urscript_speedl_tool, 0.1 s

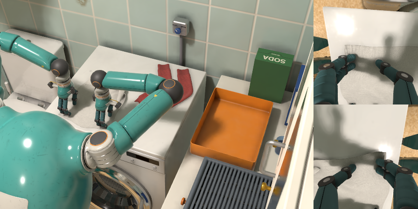R -255 1313 1167, 0 100 -1, -38 -1 -93, 45, tips 0 -31 145, 12 31 147, -12 31 147. L -423 1313 1243, 0 100 0, 38 0 92, 46, tips 0 32 146, 12 -31 146, -12 -32 146. Base. Camera 2181, -2 72 69, 100 3 0

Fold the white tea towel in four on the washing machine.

speedl(in_tool([0.000, 0.000, 0.000, 0.00, 0.00, 0.00]), a=5) # right
rq_move(158) # right
set_thumb([0.000, 0.000, 0.000]) # right
set_index([0.000, 0.000, 0.000]) # right
set_middle([0.000, 0.000, 0.000]) # right
speedl(in_tool([-0.010, 0.022, -0.074, 0.00, 0.00, 0.00]), a=5) # left
rq_move(109) # left
set_thumb([0.000, 0.104, -0.001]) # left
set_index([0.000, -0.101, -0.006]) # left
set_middle([0.000, -0.099, -0.002]) # left
set_base([0.000, 0.000, 0.00])
